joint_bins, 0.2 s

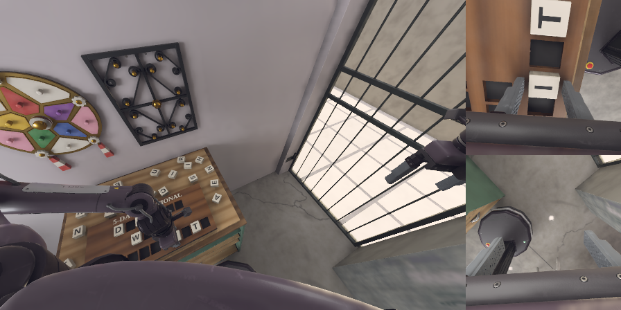R joints -5 132 3 110 -69 37 120, 402 -418 380, 0 0 -100, 0 -100 0, 110. L joints 74 73 -122 130 -52 -32 -98, 242 260 51, 1 -1 -100, -82 -58 0, 52. Torso joints 797. Base. Camera 130 12 724, 64 10 -76, 16 -99 0

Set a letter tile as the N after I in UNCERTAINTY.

128 128 128 128 128 128 128 255 128 127 128 128 128 128 128 120 128 128 128 128
